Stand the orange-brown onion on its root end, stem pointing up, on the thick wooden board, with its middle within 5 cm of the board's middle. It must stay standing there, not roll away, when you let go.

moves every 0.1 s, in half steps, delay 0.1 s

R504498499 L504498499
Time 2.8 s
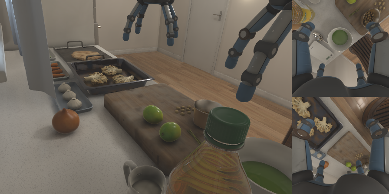C526 R508531454500600500554500416195t500390679i609500679m500609679r391500679e567474539 L562525336500600500446500584195t500610679i610500679m500390679r390500679e621495411

R499500490501498502500t500506500i494500500m500494500r506500500
R493504475501498504500t500512500i489500500m500489500r511500500
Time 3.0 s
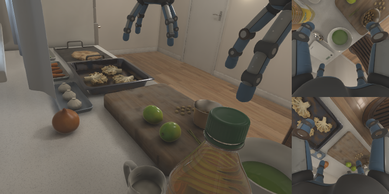C526 R508531454500600500554500416195t500391679i609500679m500609679r391500679e567474539 L562525336500600500446500584195t500610679i610500679m500390679r390500679e621495411

R487508460502496506500t500511500i489500500m500489500r511500500
R480510449500494508500t500509500i489500500m500489500r511500500
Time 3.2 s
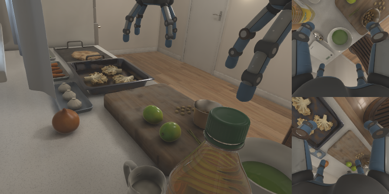C526 R506532450498600500555501416182t500399679i601500679m500601679r399500679e566474537 L562525336500600500446500584195t500610679i610500679m500390679r390500679e621495411

R475512438501490510500t500506500i489500500m500489500r511500500
R473516429500488515500t500505500i489500500m500489500r511500500e468500449
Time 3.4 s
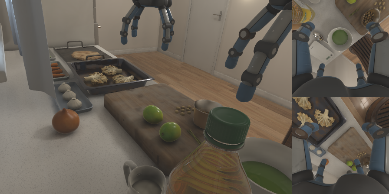C526 R503534444495600500557503418171t500405679i595500679m500595679r405500679e563475533 L562525336500600500446500584195t500610679i610500679m500390679r390500679e621495411

R469518421501486518500t500505500i489500500m500489500r511500500
R468518419501484520500t500507500i489500500m500489500r511500500
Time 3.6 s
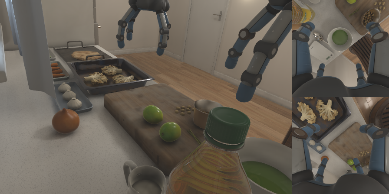C526 R499536436490599501561507421160t500408679i588500679m500588679r412500679e559475527 L562525336500600500446500584195t500610679i610500679m500390679r390500679e621495411

R468520417500484523500t500508500i489500500m500489500r511500500
R466520418500482525500t500508500i489500500m500489500r511500500
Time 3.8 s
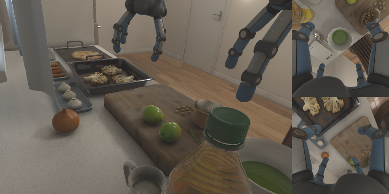C526 R495538427483599501565512425149t500412679i581500679m500581679r419500679e556475521 L562525336500600500446500584195t500610679i610500679m500390679r390500679e621495411

R466522420500480525500t500508500i489500500m500489500r511500500
R464522420500480525500t500509500i489500500m500489500r511500500e479506444
